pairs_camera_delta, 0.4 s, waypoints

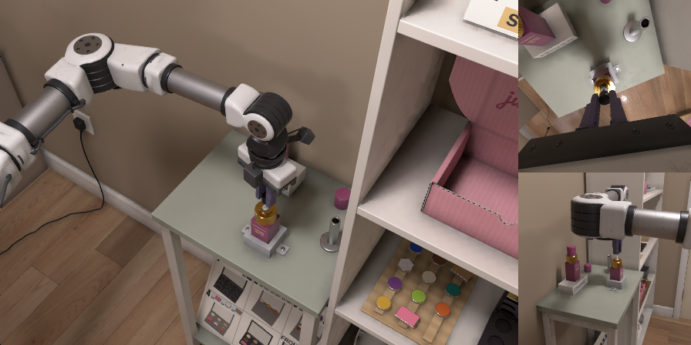R 13 47 1166, -1 63 78, 69 57 -45, 18. Camera 1095, 0 -63 -77

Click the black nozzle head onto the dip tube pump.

position x=-1 y=+10 z=+14 grip=-6
